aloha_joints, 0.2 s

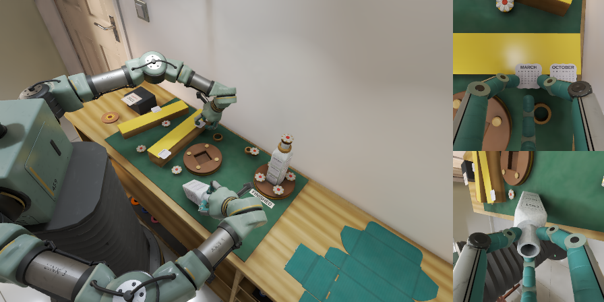R joints 91 34 -93 71 -72 94 -90, 536 -95 194, -29 65 -71, -4 -75 -67, 23, tips 0 -19 146, 17 11 146, -17 11 146. L joints 98 24 -128 53 -114 118 58, 560 361 102, -35 36 -87, 30 92 25, 30, tips 0 23 147, 20 -12 146, -20 -11 147. Torso joints 325. Base. Camera 492 -510 898, 14 65 -75, 99 -16 4
[1.713, 0.424, -2.227, 0.926, -1.985, 2.060, 1.010, 0.21, 0.000, 0.023, 0.147, 0.020, -0.012, 0.146, -0.020, -0.011, 0.147, 1.589, 0.586, -1.623, 1.247, -1.262, 1.646, -1.575, 0.16, 0.000, -0.019, 0.146, 0.017, 0.011, 0.146, -0.017, 0.011, 0.146, 0.325, 0.000, 0.000, 0.000]

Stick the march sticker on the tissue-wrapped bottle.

[1.697, 0.444, -2.218, 0.952, -1.990, 2.033, 1.039, 0.18, 0.000, 0.020, 0.147, 0.018, -0.010, 0.146, -0.017, -0.010, 0.147, 1.590, 0.585, -1.624, 1.246, -1.262, 1.648, -1.577, 0.06, 0.001, -0.006, 0.140, -0.001, 0.000, 0.136, 0.002, 0.001, 0.135, 0.325, 0.000, 0.000, 0.000]
